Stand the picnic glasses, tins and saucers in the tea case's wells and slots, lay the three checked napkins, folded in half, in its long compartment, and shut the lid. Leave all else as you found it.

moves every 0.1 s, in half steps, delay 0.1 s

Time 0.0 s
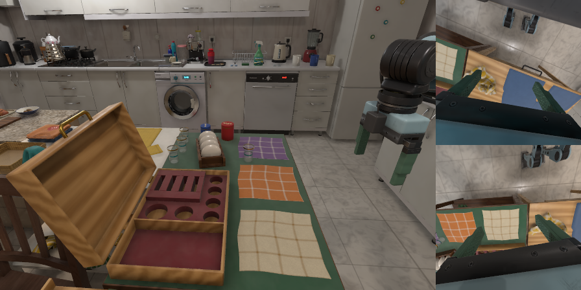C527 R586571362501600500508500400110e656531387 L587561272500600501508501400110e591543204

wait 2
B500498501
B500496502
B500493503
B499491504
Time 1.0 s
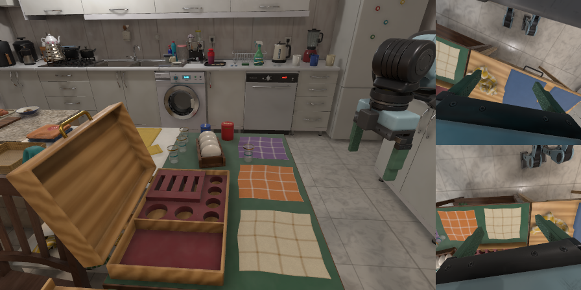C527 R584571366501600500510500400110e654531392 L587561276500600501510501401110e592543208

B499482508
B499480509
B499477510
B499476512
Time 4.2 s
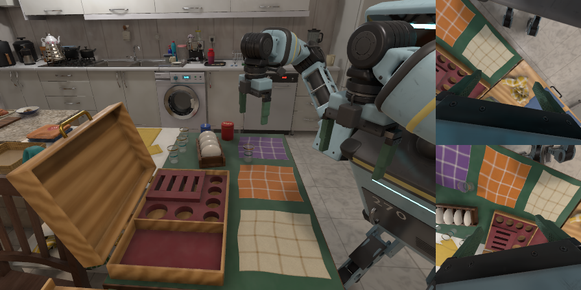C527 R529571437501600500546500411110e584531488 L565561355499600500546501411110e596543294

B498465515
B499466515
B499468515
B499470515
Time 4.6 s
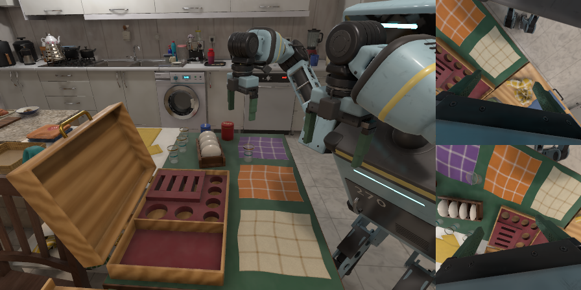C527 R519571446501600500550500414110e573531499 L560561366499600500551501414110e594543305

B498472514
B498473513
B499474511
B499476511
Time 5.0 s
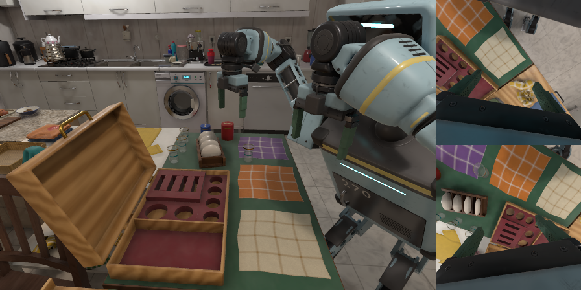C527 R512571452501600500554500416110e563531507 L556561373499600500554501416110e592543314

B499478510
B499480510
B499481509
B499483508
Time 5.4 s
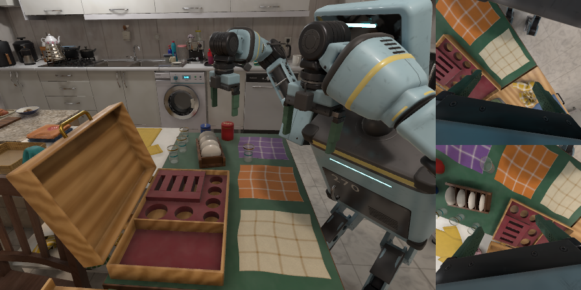C527 R506571456501600500556500417110e555531513 L552561379499600500557501418110e590543321

B499485506
B499487506
B499490505
B500492504
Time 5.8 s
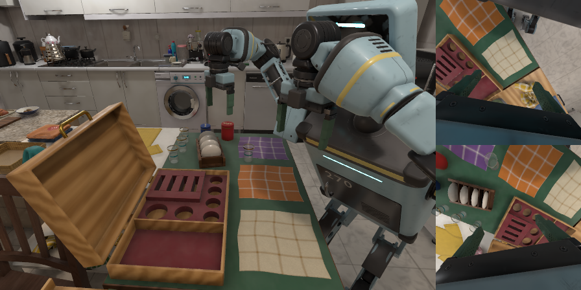C527 R502571459501600500558500419110e550531517 L549561383499600500558501419110e588543326

B500494503
B500495502
hold
hold
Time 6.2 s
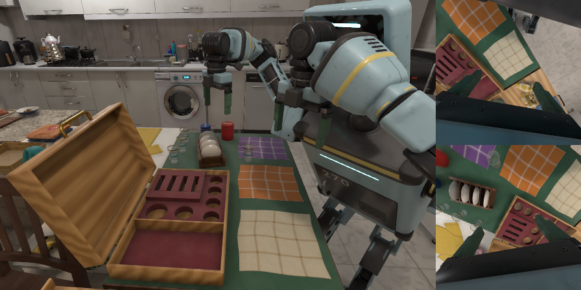C527 R500571460501600500559500419110e547531519 L548561384499600500559501419110e588543328

hold
hold
hold
hold
R492504503500496500500
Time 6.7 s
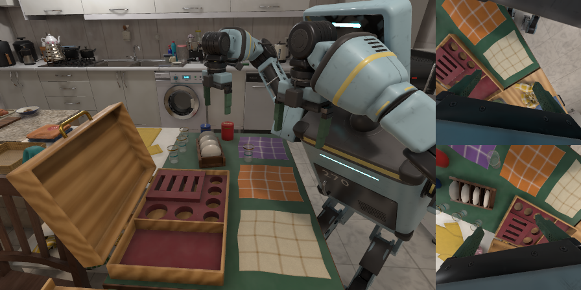C527 R500571460501600500559500419110e547531519 L548561384499600500559501419110e588543328

R484510509500492500495
R469518518500486500500
R456526526500480500496
R443532532500474500500
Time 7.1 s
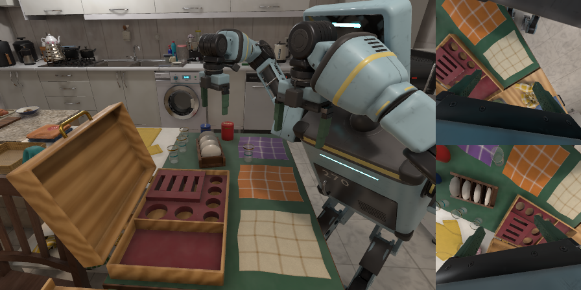C527 R497573462501600500563500423105e545533520 L548561384499600500559501419110e588543328

R437536536500470500495
R434538537502468501500
R434538539502468501495
R434536537500470500500
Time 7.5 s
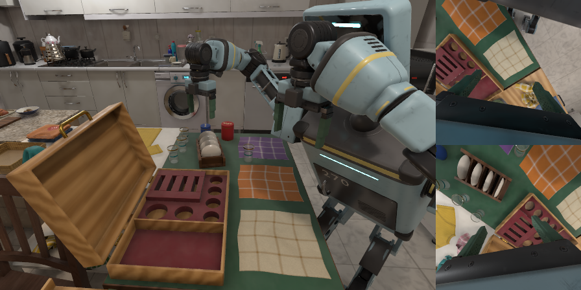C527 R484580469501600500579500438096e537542522 L548561384499600500559501419110e588543328

R434536539500470500495
R434538539502468501500
R434538537501468503495
R435536535501470503500
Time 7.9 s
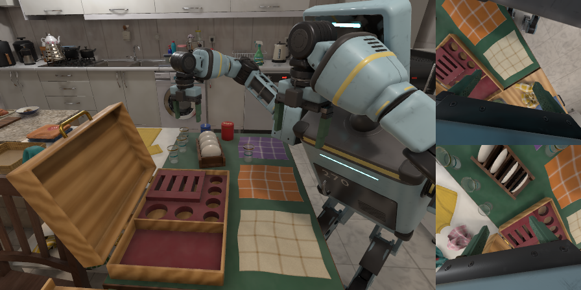C527 R471587476501600500590499455086e529549522 L548561384499600500559501419110e588543328

R437536536501470503496
R440542533500468500500
R445546531500470500500
R457558524499478502500
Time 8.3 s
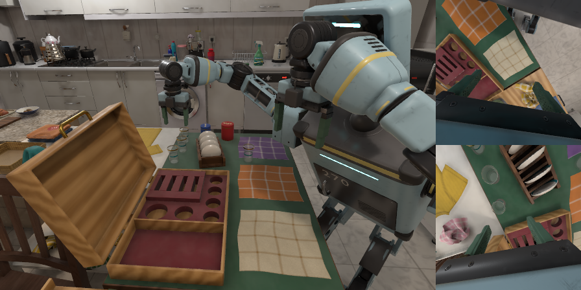C527 R456596485501600501598499481077e523553520 L548561384499600500559501419110e588543328

R468568518501486503500
R480570512
R490562503499500502497e495522507
R498546499499500502497
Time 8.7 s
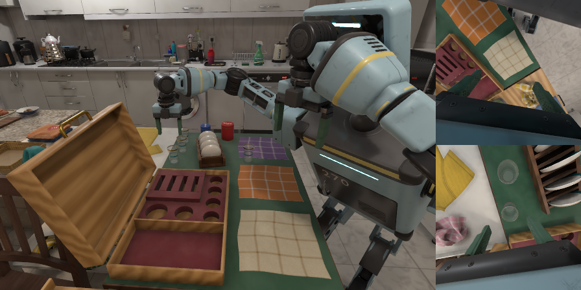C527 R449610489501600501600499492077e519559519 L548561384499600500559501419110e588543328

R500528500
R500514500500500500500
hold
hold
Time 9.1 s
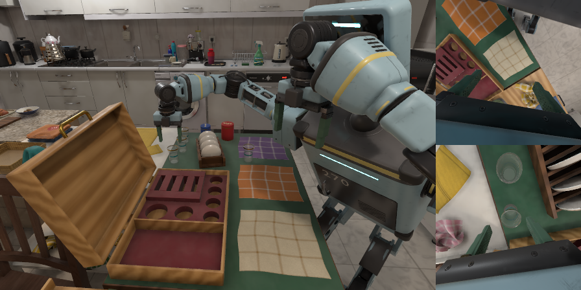C527 R449617489500600501600500492074e519562520 L548561384499600500559501419110e588543328

hold
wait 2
R501504498
R503510499
R503520497
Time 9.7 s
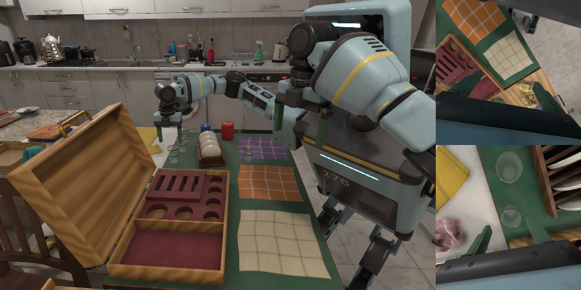C527 R449618489500600501600500492074e519562520 L548561384499600500559501419110e588543328

R504530495
R506538496
R505542498
R501540498
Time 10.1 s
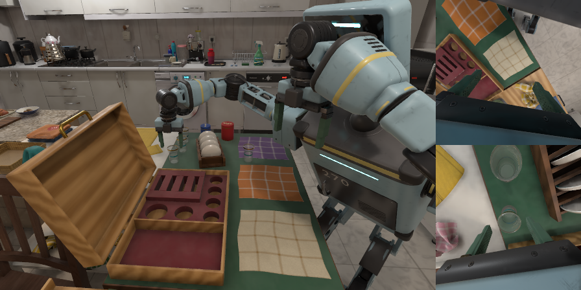C527 R450624488500600501600500492074e519565521 L548561384499600500559501419110e588543328

R501536498
R500524500
R500514500
R500506500
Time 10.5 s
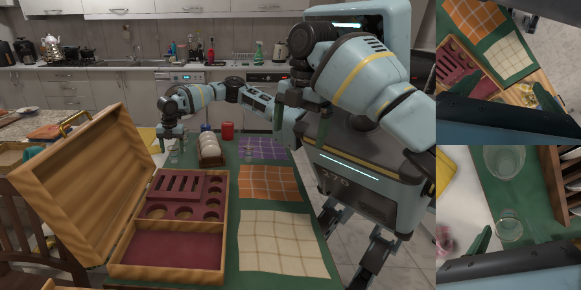C527 R450631488500600501600500492074e518568522 L548561384499600500559501419110e588543328

hold
hold
R500500500500500500496
hold
R500500500500500500496
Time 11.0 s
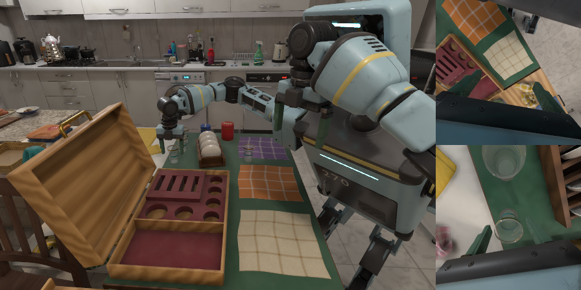C527 R450632488500600501600500492070e518569522 L548561384499600500559501419110e588543328

hold
R500500500500500500496
hold
R500500500500500500496
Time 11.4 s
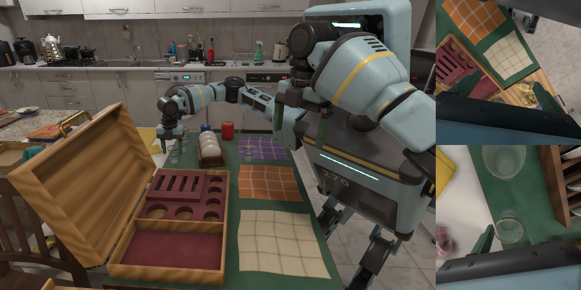C527 R450632488500600501600500492062e518569522 L548561384499600500559501419110e588543328

hold
R500500500500500500496
hold
R500500500500500500496
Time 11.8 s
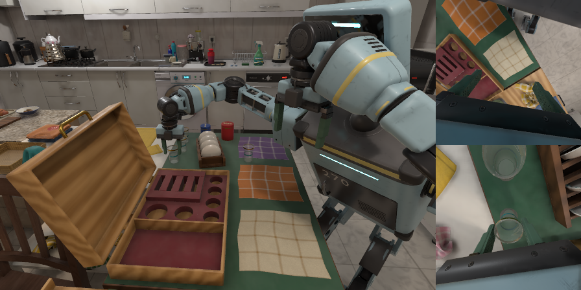C527 R450632488500600501600500492054e518569522 L548561384499600500559501419110e588543328

hold
R500500500500500500496
hold
R500500500500500500496
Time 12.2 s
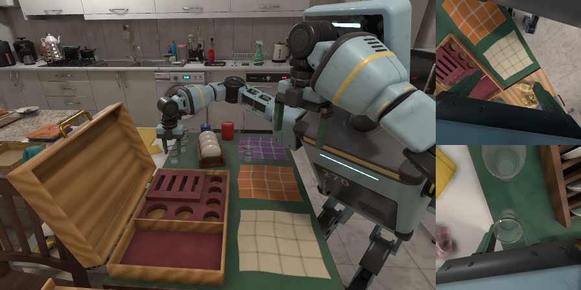C527 R450632488500600501600500492048e518569522 L548561384499600500559501419110e588543328

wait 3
R500490500
R502478501
R504458500
R509440499
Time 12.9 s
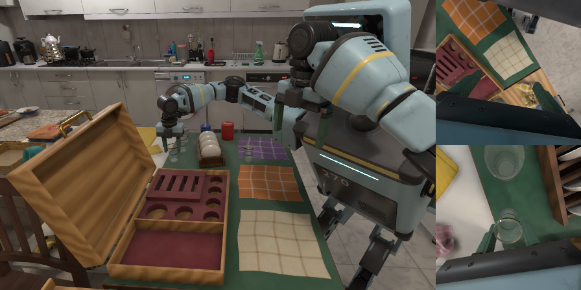C527 R450629488500600500600500492047e519568522 L548561384499600500559501419110e588543328

R515424495
R522420487e515464499
R535428471e517464500
R549444457e516472502
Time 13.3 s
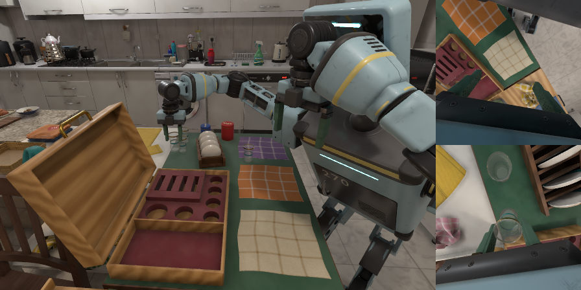C527 R454613486500600501600500492047e521563523 L548561384499600500559501419110e588543328

R557466445
R560482439
R560490433
R557494430
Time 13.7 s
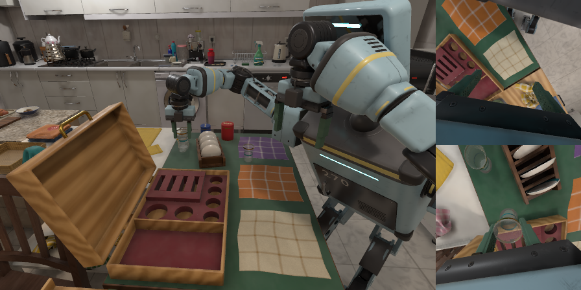C527 R466606474500600501600500492047e524558523 L548561384499600500559501419110e588543328

R554496426
R549496422
R542496418
R536498417
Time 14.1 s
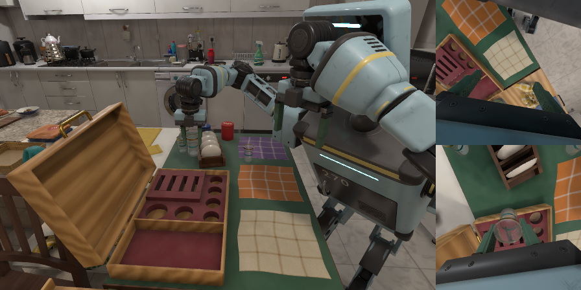C527 R477605458500600502600500492047e524552520 L548561384499600500559501419110e588543329

R533498414
R527498412
R524498411
R522500410
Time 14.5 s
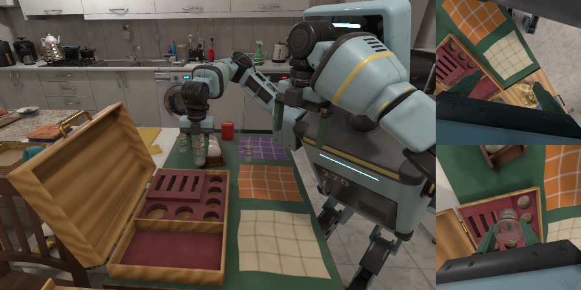C527 R484605440500600502600500492047e521542508 L548561384499600500559501419110e588543329

R520500409
R520500409e478482429
R520500409e469498435
R520500409e462514436
